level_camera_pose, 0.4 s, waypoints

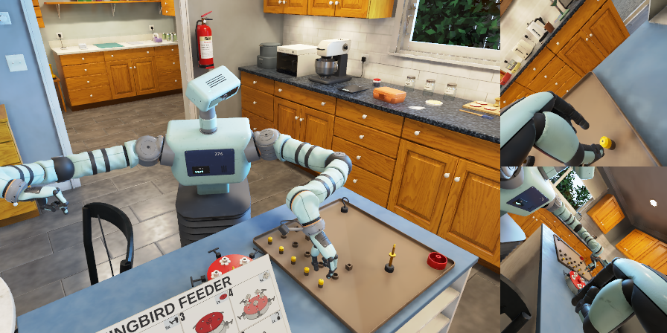R -536 551 815, 42 91 4, 90 -43 9, 0, tips 18 37 67, 15 40 105, 5 37 63. L 195 691 719, -1 100 0, -69 -1 73, 16, tips 13 -20 105, 12 -59 106, 6 -37 62. Base. Camera 752, 0 45 89, 100 1 0
R366638454542591504590457509000t500500500i500500500m500500500 L549673430499600500431499573016t500500500i500500500m500500500 B500500500

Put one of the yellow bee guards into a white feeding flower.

Rt501500500 L549681429499600500429500571015t499499500
